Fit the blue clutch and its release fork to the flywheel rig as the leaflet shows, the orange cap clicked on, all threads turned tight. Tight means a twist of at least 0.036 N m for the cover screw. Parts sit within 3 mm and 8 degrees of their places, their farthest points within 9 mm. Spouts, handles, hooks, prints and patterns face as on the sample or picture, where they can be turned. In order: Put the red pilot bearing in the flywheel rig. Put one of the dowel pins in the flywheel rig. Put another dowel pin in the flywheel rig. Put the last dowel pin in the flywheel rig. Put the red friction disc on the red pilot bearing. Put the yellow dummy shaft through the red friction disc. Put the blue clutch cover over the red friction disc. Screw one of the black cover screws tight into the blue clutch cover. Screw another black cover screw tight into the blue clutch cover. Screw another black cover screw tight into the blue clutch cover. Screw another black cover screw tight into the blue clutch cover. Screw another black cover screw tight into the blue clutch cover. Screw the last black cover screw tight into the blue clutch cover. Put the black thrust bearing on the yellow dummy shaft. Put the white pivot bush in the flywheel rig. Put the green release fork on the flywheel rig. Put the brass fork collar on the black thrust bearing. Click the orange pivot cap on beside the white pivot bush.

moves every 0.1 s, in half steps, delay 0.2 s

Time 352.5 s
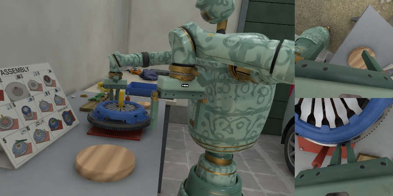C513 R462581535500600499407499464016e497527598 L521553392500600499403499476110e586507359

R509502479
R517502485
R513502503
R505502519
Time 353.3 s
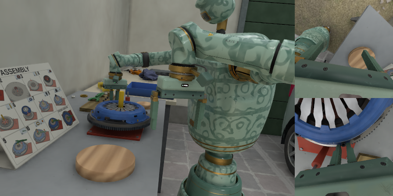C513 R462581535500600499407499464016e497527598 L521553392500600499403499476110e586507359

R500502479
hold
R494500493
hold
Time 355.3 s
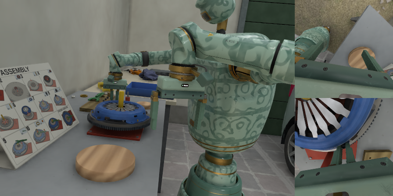C513 R463581533500600499400500492012e497525597 L521553392500600500403500476110e586507359

hold
hold
R500502500500500500500
hold
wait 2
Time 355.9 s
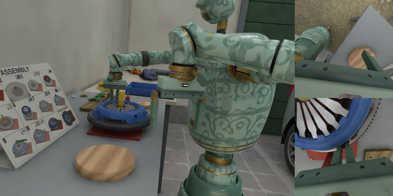C513 R463581533500600499400500493012e497525597 L521553392500600499403499476110e586507359

R501502502500502500510
R501502502500502500504
hold
hold
R502502499500496500500
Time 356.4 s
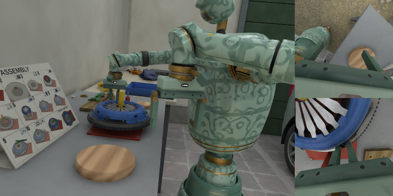C513 R463581533500600499400500494016e497525597 L521553392500600499403500476110e586507359

R500500500502488501500
R498500501502480501500
R498500501501472502500
R500504500500468500500
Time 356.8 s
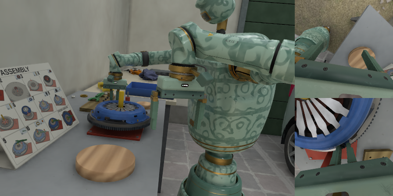C513 R463581533500600500401500488016e496525597 L521553392500600499403500476110e586507359

R499504498500470500500
R501502498500478500500
R508502500
R512502505
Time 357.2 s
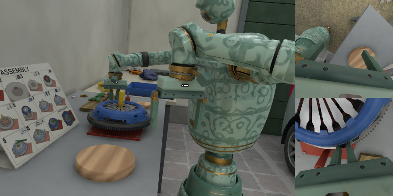C513 R463581533500600500406500467016e496526596 L521553392500600499403499476110e586507359

R504502515500500500500
R495502520
R485502513
R482502497500500500500
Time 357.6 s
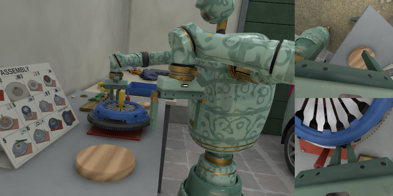C513 R463581534499600500406499465016e497526598 L521554391500600500403500476110e586507359

R493502481
R506502478
R518502483
R515502500
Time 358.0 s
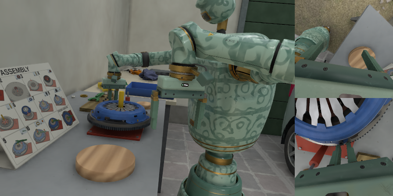C513 R462581534500600500407500464017e496526596 L521553392500600499403499476110e586507359

R509502516
R495502520
R486502510
R484502496
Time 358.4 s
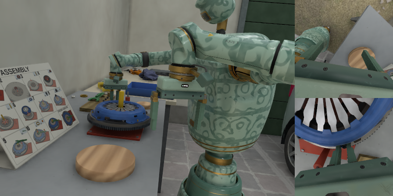C513 R463581534499600500407499464016e497526598 L521553391500600500403500476110e586507359

R493502481
R500502477
hold
R496500487
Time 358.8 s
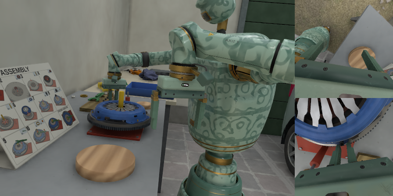C513 R462581534500600501407500464017e496526596 L521553392499600499403499476110e586507359

hold
hold
R498496501497506503500
R502494506499510502483
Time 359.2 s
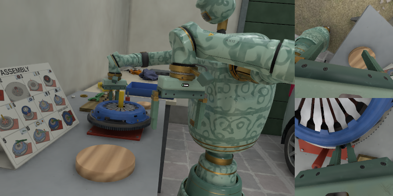C513 R463581533501600501407501464017e496526595 L521553392500600499403499476110e586507359

R500496506499508502500
R499498502
hold
hold
